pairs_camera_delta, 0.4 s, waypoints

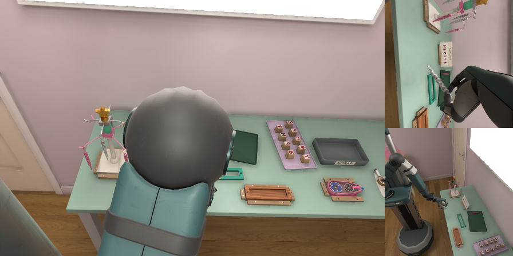R 55 163 816, 52 41 75, -41 -65 64, 1, tips 18 35 106, 18 58 108, 7 44 67. Base. Camera 872, 6 -69 -72

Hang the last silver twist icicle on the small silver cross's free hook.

position x=+0 y=+0 z=+0 rotation rx=+0.0 ry=-0.1 rz=-0.1 grip=-1 thumb thumb_x=+0 thumb_y=+2 thumb_z=-1 index index_x=+0 index_y=-2 index_z=-1 middle middle_x=+0 middle_y=+0 middle_z=+0 | base forward=-99 left=+0 turn_left=+0.2
